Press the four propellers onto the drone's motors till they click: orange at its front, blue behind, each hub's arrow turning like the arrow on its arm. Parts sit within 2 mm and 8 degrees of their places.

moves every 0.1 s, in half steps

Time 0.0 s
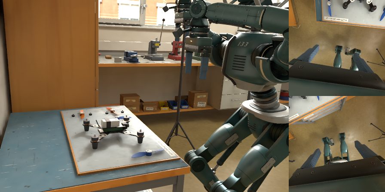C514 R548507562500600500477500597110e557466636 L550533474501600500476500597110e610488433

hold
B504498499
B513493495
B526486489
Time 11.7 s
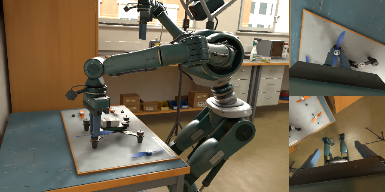C514 R501507588500600500489500599110e519466659 L468581450500600500449500586019e541509449

hold
L500502500
L500504500500500500510
L500504500500500500509
hold
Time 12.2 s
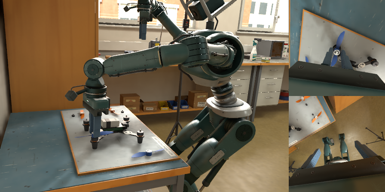C514 R501507588500600500489500599110e519466659 L468581450499600500449500586028e541509449

hold
hold
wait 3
L502500500
hold
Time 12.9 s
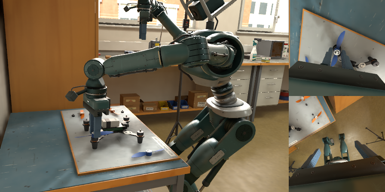C514 R501507588500600500489500599110e519466659 L469582450500600500449500586028e541510449

hold
hold
L500486500
L502470500
L514460499
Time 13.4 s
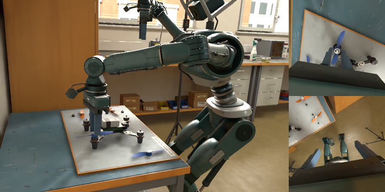C514 R501507588500600500489500599110e519466659 L469579450500600500449500586028e542509449

L532460495500502498500
L557474488
L581492485500502500500
L595512484500502500500
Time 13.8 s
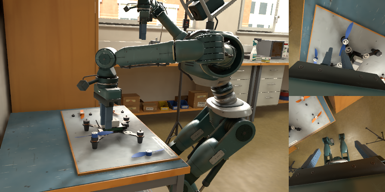C514 R501507588500600500489500599110e519466659 L480573448500600500450500587028e554507443

L599524483
L595534484500502500500
L589540484500504500500
L577538486
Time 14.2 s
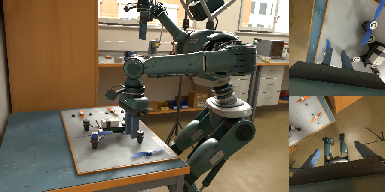C514 R501507588500600500489500599110e519466659 L501580445499600499452500588028e574514438

L565532489502502498500
L549524493502502498500
L532516495500502498500
L516508496
